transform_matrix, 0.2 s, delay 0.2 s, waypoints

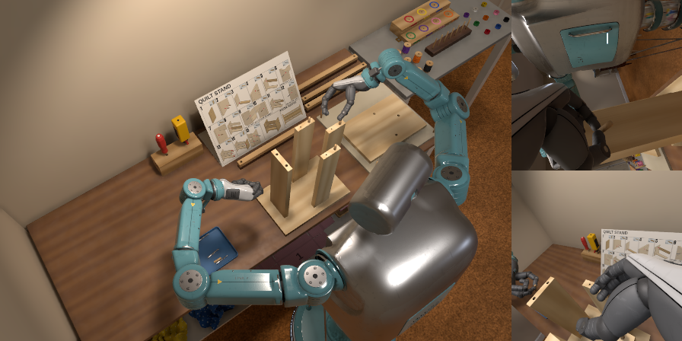R 435 -134 1253, -36 73 -58, 93 25 -27, 38, tips 15 20 124, 21 74 125, 4 73 125. L 438 161 1120, 36 -76 -54, 85 50 -14, 0, tips 18 -38 106, 19 -54 108, 7 -45 63. Base. Camera -164 540 2397, 43 -27 -86, -57 -82 -2
right matrix: 0.048 0.930 -0.365 0.435 0.640 0.251 0.726 -0.134 0.766 -0.269 -0.583 1.253; gripper: 0.038; thumb: 0.015 0.020 0.124; index: 0.021 0.074 0.125; middle: 0.004 0.073 0.125
left matrix: -0.377 0.853 0.360 0.438 0.406 0.502 -0.764 0.161 -0.833 -0.142 -0.535 1.120; gripper: 0.000; thumb: 0.018 -0.038 0.106; index: 0.019 -0.054 0.108; middle: 0.007 -0.045 0.063
base: 0.000 0.000 0.000

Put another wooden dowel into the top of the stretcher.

right matrix: 0.048 0.930 -0.364 0.435 0.641 0.251 0.726 -0.135 0.766 -0.269 -0.584 1.253; thumb: 0.015 0.019 0.124
left matrix: -0.224 0.924 0.309 0.443 0.350 0.373 -0.860 0.121 -0.910 -0.085 -0.407 1.163; thumb: 0.019 -0.048 0.101; index: 0.021 -0.043 0.101
